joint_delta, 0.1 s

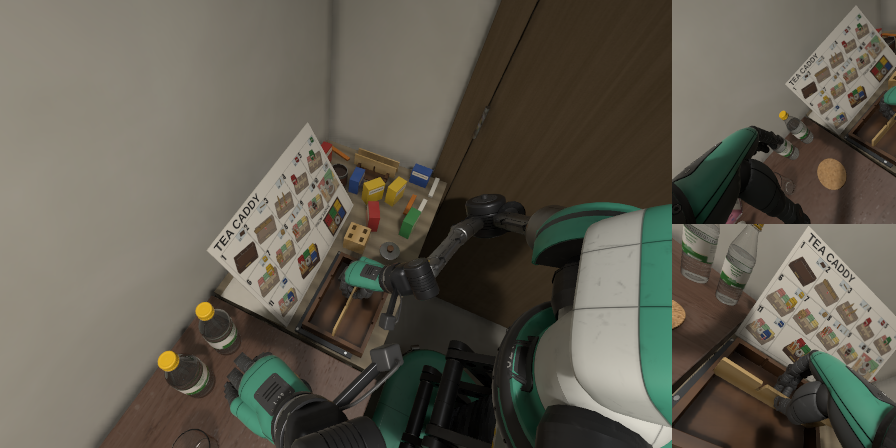R joints 40 38 -57 133 9 -97 69, 425 -79 69, 11 0 -99, 99 -8 11, 1, tips 15 39 124, 23 54 125, 6 56 125, -10 43 56, -22 42 51. L joints 65 56 -22 129 72 -104 36, 429 204 311, 0 0 -100, -96 27 0, 96, tips 15 12 123, 21 -106 124, 4 -106 125, -13 -107 122, -28 -104 102. Torso joints 238. Base. Camera 346 254 848, 21 -53 -82, -90 -42 4

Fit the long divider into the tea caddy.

R496499495493493509502499t502509497i499495498m500496498r500500500l500500500 L499500500499500501499500 B500500500
